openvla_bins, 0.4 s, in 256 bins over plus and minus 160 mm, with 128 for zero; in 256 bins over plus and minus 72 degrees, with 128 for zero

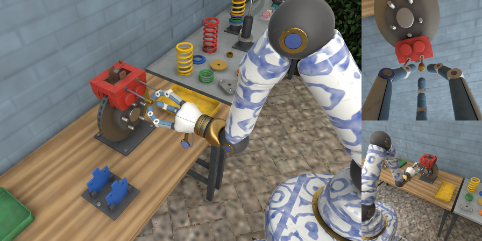R -72 -49 784, -83 -39 41, -43 -4 -90, 28, tips 0 -22 146, 19 11 146, -19 11 146. Base. Camera 780, -2 -71 -70

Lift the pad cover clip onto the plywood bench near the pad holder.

143 120 108 122 148 105 82 128 121 128 135 132 128 123 131 128 128 128 128
